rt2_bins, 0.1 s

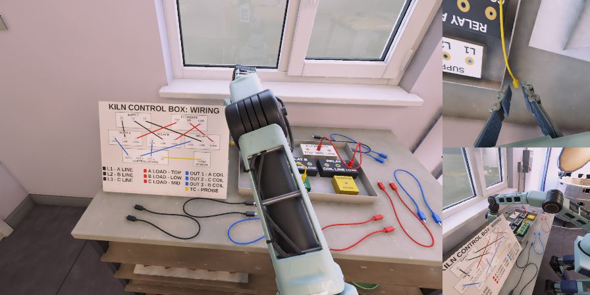R 734 156 54, 19 10 -98, -48 88 0, 26. Base. Camera 5 142 589, 77 6 -63, 8 -100 0

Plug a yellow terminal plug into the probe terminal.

0 129 128 125 128 128 128 207 128 128 128
